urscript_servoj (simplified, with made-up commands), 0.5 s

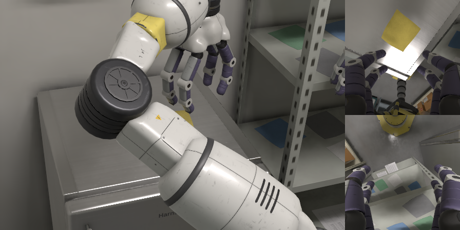R joints 133 14 -93 87 128 -98 -5, 571 0 1032, 0 0 -100, 17 99 0, 202, tips 29 -117 235, 29 116 235, -29 116 235, -29 -116 235. L joints 149 53 -124 95 -57 101 -15, 624 499 999, -1 0 -100, 63 -78 0, 118, tips 29 77 235, 29 -67 235, -29 -66 235, -29 66 235. Torso joints 346. Camera -634 766 1768, 82 -13 -55, -14 -99 3
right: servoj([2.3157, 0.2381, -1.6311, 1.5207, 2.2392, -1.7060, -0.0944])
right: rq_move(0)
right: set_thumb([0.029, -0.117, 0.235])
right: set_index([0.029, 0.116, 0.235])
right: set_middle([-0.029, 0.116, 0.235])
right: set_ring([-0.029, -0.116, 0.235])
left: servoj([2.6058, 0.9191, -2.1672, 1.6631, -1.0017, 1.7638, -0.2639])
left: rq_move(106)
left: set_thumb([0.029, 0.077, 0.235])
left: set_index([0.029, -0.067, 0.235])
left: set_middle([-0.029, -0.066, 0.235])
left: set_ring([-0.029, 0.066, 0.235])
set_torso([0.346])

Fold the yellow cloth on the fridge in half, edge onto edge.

right: servoj([2.3161, 0.2391, -1.6305, 1.5210, 2.2395, -1.7064, -0.0944])
left: servoj([2.5709, 0.9401, -2.1744, 1.6406, -1.0522, 1.7429, 0.0612])
left: rq_move(157)
left: set_thumb([0.029, 0.055, 0.235])
left: set_index([0.029, -0.045, 0.235])
left: set_middle([-0.029, -0.044, 0.235])
left: set_ring([-0.029, 0.044, 0.235])
